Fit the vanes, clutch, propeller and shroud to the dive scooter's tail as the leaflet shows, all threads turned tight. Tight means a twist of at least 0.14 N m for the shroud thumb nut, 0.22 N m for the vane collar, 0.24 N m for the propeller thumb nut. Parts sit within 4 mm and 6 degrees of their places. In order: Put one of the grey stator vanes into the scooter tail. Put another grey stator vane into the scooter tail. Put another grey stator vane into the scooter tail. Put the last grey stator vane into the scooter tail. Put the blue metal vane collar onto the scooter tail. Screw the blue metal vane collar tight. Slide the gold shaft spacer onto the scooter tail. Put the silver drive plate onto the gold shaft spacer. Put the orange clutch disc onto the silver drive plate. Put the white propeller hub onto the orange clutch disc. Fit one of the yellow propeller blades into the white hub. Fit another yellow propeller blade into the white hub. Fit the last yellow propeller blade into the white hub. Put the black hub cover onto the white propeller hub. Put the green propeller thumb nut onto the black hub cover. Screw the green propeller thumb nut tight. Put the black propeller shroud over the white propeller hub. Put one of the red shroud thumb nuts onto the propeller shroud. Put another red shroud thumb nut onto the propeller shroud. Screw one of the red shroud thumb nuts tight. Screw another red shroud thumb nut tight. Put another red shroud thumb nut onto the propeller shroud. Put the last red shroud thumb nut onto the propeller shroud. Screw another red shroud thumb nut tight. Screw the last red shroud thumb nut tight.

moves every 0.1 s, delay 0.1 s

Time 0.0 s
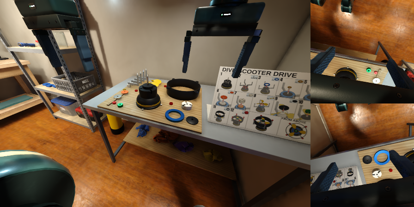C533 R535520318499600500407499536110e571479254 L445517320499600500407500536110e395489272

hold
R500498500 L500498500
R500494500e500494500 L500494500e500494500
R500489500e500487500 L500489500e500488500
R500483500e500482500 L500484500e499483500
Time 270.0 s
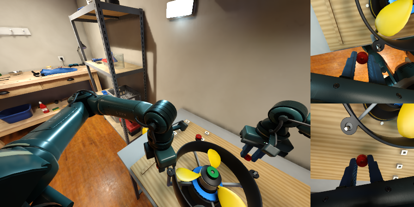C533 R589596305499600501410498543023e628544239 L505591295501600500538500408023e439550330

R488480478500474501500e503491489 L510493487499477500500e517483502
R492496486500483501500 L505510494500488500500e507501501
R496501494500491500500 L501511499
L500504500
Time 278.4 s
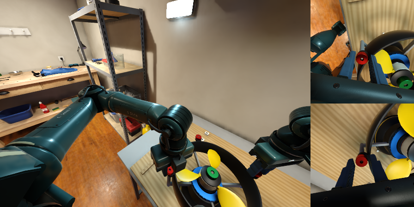C533 R583593291497600501401497483033e630544231 L512594292502600500592498540024e447546331

R500500500499543500500 L500500500501544500500
R500500500499553500500e500497501 L500500500501554500500
R500500500499555500500 L500500500501555500500
R500500500499555500500 L500500500501555500500
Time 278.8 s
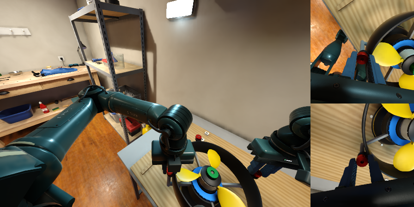C533 R583593291498600501406498533024e630543231 L512594292502600500599498490023e447547331

R500500500499555500500 L500500500501555500500
R499500500499556501500e500497500 L500500500502555500500e501501500
R499500500499556501500 L500500500502555500500
R499500500499555501500 L500500500501556500500
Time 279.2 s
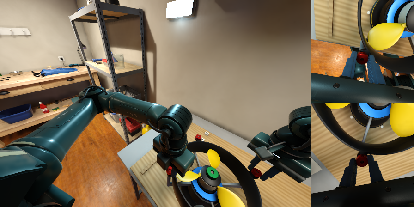C533 R583593291498600501463499593024e630543231 L512594292502600500559499419023e447547331

R499500500499555501500 L500500500501556500500
R499500500499556501500 L500500500501556500500
R499500501499556500500e500497499 L500500500501555500500
R499500501499556500500 L500500500502556500500e499497501
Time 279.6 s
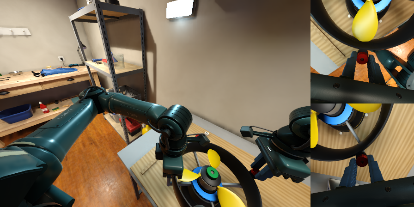C533 R583593291498600500544501590024e630543231 L512594292502600500478501402023e447548331

R500500500499555501500 L500500500502556500500
R500501500499555501500 L500500500501555500500
R500500500499556500500 L500500500501555500500
R499500500499556500500e500498500 L500500500501556500500
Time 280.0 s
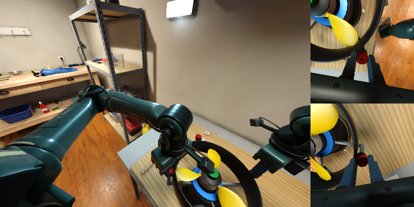C533 R583593291498600501597502526024e630542231 L512593292502600500412502452023e447547331

R499500500499556500500 L500500500501556500500
R500500500499555501500 L500500500501555500500
R500500500499555501500 L500500500501555500500
R500500500499556500500e499497501 L500500500501556500500
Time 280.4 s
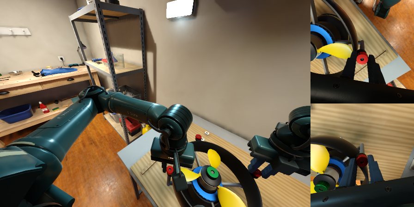C533 R583593291498600501583502445024e630542231 L512594292502600500406502534023e447547331

R499500500499556500500 L500500500502556500500
R500500500499555500500 L500500500502555500500
R500500500499555501500 L500500500501555500500e499496500
R500500500499555501500 L500500500501555500500
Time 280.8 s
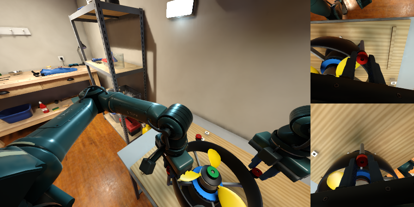C533 R583592291498600501514501401024e630541231 L512593292502600501463500593023e447547331

R500500500499552500500 L500500500501552500500
R500500500499533500500 L500500500501533500500
hold
hold
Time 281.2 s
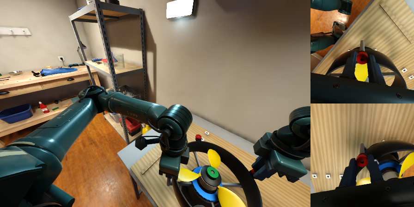C533 R583593291498600500447499415024e630541231 L512594292502600500531499595023e447547331

L500500500500500500500
hold
R500500500500500500510 L500500500500500500510
R500500500500498500509 L500500500500498500500
R500500500500493500500 L500500500500493500500
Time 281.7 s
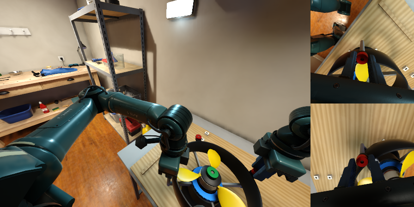C533 R583593291498600500446499416032e630541231 L512594292502600500532499595029e447547331

R500500500501475500500e500497499 L500500500499475500500
R500500500501456500500 L500500500499456500500
R500499500501447500500 L500500500499447500500
R500500500501445500500 L500500500499446500500
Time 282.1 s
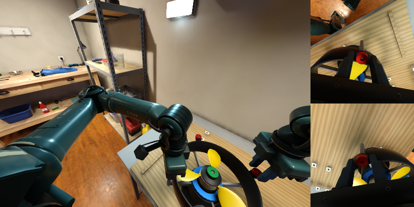C533 R583593291497600500491500400033e630540231 L512594292502600501485500599033e447547331

R500500500502446500500 L500500500499446500500
R500500500502446500500e500499499 L500500500499446500500
R500500500501445500500 L500500500498445500500
R500500500501445500500 L500500500498445500500
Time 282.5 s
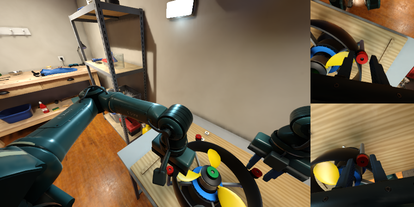C533 R583593291497600501567502426033e630541231 L512594292502600501417501556033e447547331

R500500500502445500500 L500500500499445500500
R500500500502445500500 L500500500499446500500e500497500
R500500500501445499500e500500501 L500500500499446500500
R500500500501445499500 L500500500499445500500
